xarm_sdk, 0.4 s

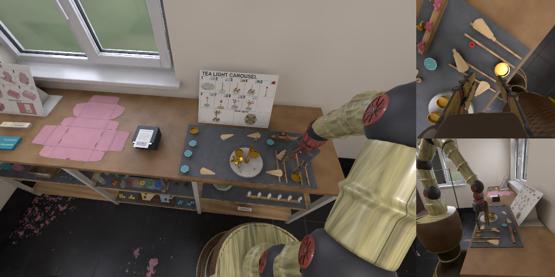R 447 -192 82, 1 1 -100, -86 -51 -1, 55. Base. Camera 48 191 865, 57 1 -82, 2 -100 0
arm.set_servo_cartesian([447.2, -192.0, 81.9, -179.2, 0.3, -59.4])
arm.set_gripper_position(355)
base.move(0.0, 0.0, 0.0)

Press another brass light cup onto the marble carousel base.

arm.set_servo_cartesian([411.1, -232.6, 74.3, -179.5, 0.1, -74.6])
